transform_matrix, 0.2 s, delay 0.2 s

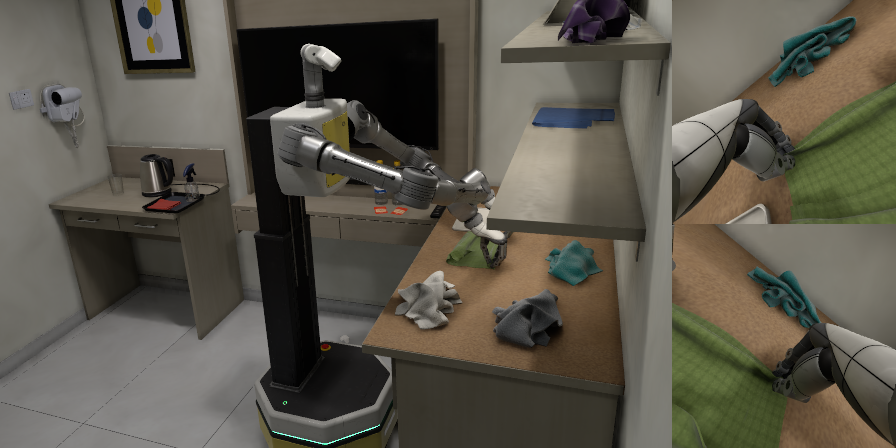R 639 52 17, 1 0 -100, 100 -1 1, 0, tips 16 38 135, 25 52 135, 6 53 136, -11 51 132. L 641 275 16, 1 0 -100, -100 0 -1, 0, tips 17 -39 133, 24 -54 134, 7 -52 135, -12 -51 131. Base. Camera 884 -1787 887, -37 85 -36, 92 38 -7
right matrix: 0.008 1.000 0.006 0.639 1.000 -0.008 0.002 0.052 0.002 0.006 -1.000 0.017; gripper: 0.000; thumb: 0.016 0.038 0.135; index: 0.025 0.052 0.135; middle: 0.006 0.053 0.136; ring: -0.011 0.051 0.132
left matrix: 0.001 -1.000 0.013 0.641 -1.000 -0.001 0.001 0.275 -0.001 -0.013 -1.000 0.016; gripper: 0.000; thumb: 0.017 -0.039 0.133; index: 0.024 -0.054 0.134; middle: 0.007 -0.052 0.135; ring: -0.012 -0.051 0.131
base: 0.000 0.000 0.000

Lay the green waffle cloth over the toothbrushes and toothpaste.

right matrix: 0.008 1.000 0.003 0.634 1.000 -0.008 0.001 0.052 0.001 0.003 -1.000 0.014; thumb: 0.017 0.050 0.131; index: 0.023 0.045 0.133; middle: 0.006 0.048 0.134
left matrix: 0.002 -1.000 0.007 0.635 -1.000 -0.002 -0.001 0.275 0.001 -0.007 -1.000 0.012; thumb: 0.017 -0.046 0.131; index: 0.024 -0.050 0.133; middle: 0.006 -0.049 0.134
